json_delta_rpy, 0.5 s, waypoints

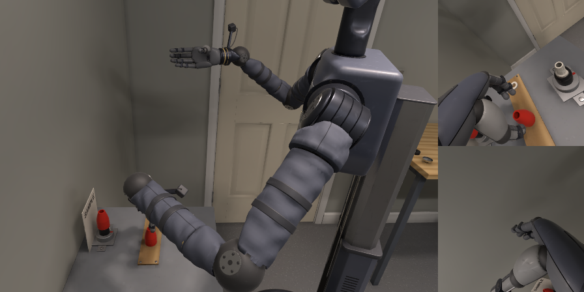R 542 -177 517, 27 95 17, 95 -23 -20, 96, tips 15 -12 123, 21 106 124, 4 106 125, -13 107 122, -28 104 102. L 493 194 97, -1 0 -100, -36 93 0, 54, tips 15 -12 124, 24 -81 126, 7 -81 126, -10 -40 66, -21 -39 59. Base. Camera 144 831 741, 22 -85 -47, -96 -28 6

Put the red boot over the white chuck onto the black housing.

{"right": {"position": {"x": -0.3, "y": -0.6, "z": 0.1}}, "left": {"position": {"x": 9.9, "y": 7.7, "z": -9.2}, "rotation": {"roll": 0.0, "pitch": -0.7, "yaw": 5.8}, "thumb": {"thumb_x": 0.1, "thumb_y": -0.1, "thumb_z": 0.0}, "index": {"index_x": 0.0, "index_y": -0.2, "index_z": 0.0}, "middle": {"middle_x": 0.0, "middle_y": -0.2, "middle_z": 0.0}, "ring": {"ring_x": 0.0, "ring_y": -0.1, "ring_z": 0.0}, "little": {"little_x": 0.0, "little_y": 0.5, "little_z": 0.3}}, "base": {"forward": -0.6, "left": 0.0, "turn_left": 0.0}}
